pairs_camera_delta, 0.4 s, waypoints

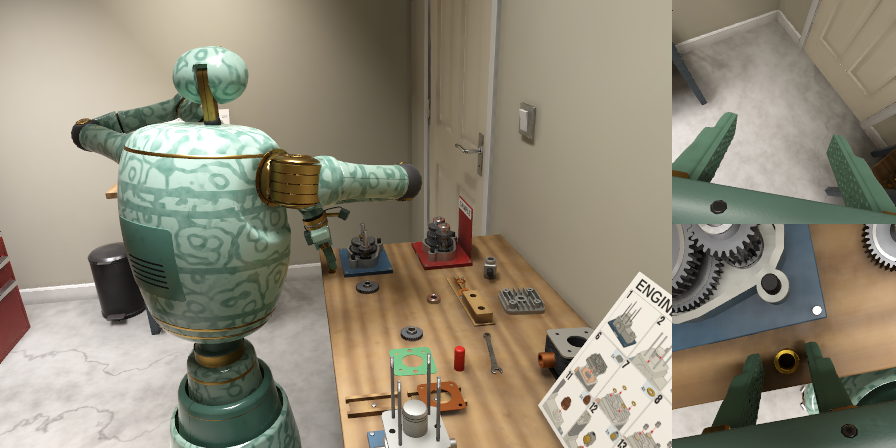R -10 108 1514, 34 86 37, 8 37 -93, 37. L -368 -271 1785, 47 44 77, 78 19 -59, 79. Base. Camera 691, -6 -93 -37

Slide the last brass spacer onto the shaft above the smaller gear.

R: position x=+1 y=+17 z=+7 rotation rx=+0.5 ry=-0.1 rz=+0.0 | L: position x=+0 y=+1 z=+0 rotation rx=-0.2 ry=+0.4 rz=-0.3 | base forward=+0 left=+0 turn_left=+0.1
